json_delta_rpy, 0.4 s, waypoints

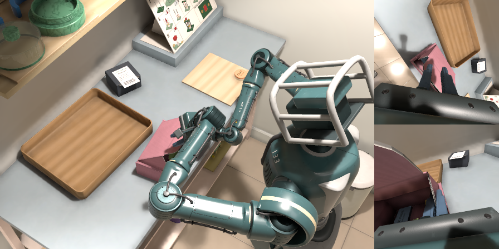R 511 -161 959, 97 -2 -23, -4 -100 -6, 2. L 457 20 1111, 59 2 -81, 57 -71 40, 21. Base. Camera 63 827 2290, 25 -58 -77, -91 -42 1

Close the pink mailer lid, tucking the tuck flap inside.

{"right": {"position": {"x": -0.1, "y": -0.3, "z": -0.1}, "rotation": {"roll": 0.2, "pitch": -0.2, "yaw": 0.0}, "grip": 0.04}, "left": {"position": {"x": 9.6, "y": -79.5, "z": -7.3}, "rotation": {"roll": 0.0, "pitch": -0.4, "yaw": 0.0}, "grip": 0.13}, "base": {"forward": 0.2, "left": -0.1, "turn_left": 0.0}}
